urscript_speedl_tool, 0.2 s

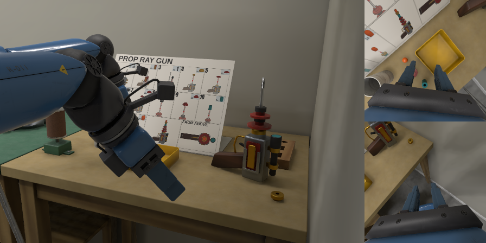R -16 240 481, 55 79 27, 44 0 -90, 31. L -133 265 864, 33 94 10, 30 0 -95, 48. Base. Camera 356, 1 27 96, 100 -2 0

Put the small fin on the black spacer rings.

speedl(in_tool([0.000, 0.000, 0.000, 0.00, 0.00, 0.00]), a=5) # right
rq_move(170) # right
speedl(in_tool([-0.173, -0.121, 0.038, 0.16, -0.04, -0.43]), a=5) # left
rq_move(124) # left
set_base([0.000, 0.000, 0.00])
